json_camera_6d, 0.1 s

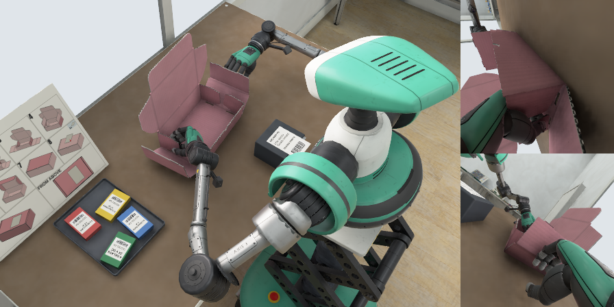R 26 -241 1574, -37 86 36, -47 16 -87, 33, tips 15 23 124, 21 71 125, 4 70 125, -12 71 122, -28 73 109. L -168 -18 1419, -77 11 63, -43 63 -64, 0, tips 16 -37 124, 20 -50 125, 5 -50 123, -12 -47 122, -28 -49 109. Base. Camera 1164, 3 -59 -80
{"right": {"position": [0.026, -0.241, 1.574], "rotation": [0.803, 0.489, -0.340, -0.467, 0.162, -0.869], "gripper": 0.033, "thumb": [0.015, 0.023, 0.124], "index": [0.021, 0.071, 0.125], "middle": [0.004, 0.070, 0.125], "ring": [-0.012, 0.071, 0.122], "little": [-0.028, 0.073, 0.109]}, "left": {"position": [-0.168, -0.018, 1.419], "rotation": [0.473, 0.766, 0.436, -0.435, 0.633, -0.641], "gripper": 0.000, "thumb": [0.016, -0.037, 0.124], "index": [0.020, -0.050, 0.125], "middle": [0.005, -0.050, 0.123], "ring": [-0.012, -0.047, 0.122], "little": [-0.028, -0.049, 0.109]}, "base": [0.000, 0.000, 0.000]}

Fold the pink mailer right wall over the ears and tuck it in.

{"right": {"position": [0.011, -0.229, 1.553], "rotation": [0.833, 0.456, -0.313, -0.403, 0.115, -0.908], "gripper": 0.033, "thumb": [0.015, 0.022, 0.124], "index": [0.021, 0.071, 0.125], "middle": [0.004, 0.071, 0.125], "ring": [-0.012, 0.072, 0.122], "little": [-0.028, 0.073, 0.109]}, "left": {"position": [-0.172, -0.014, 1.423], "rotation": [0.476, 0.764, 0.435, -0.432, 0.634, -0.642], "gripper": 0.000, "thumb": [0.021, -0.057, 0.116], "index": [0.020, -0.038, 0.119], "middle": [0.005, -0.049, 0.123], "ring": [-0.012, -0.045, 0.121], "little": [-0.028, -0.050, 0.109]}, "base": [0.000, 0.000, 0.000]}
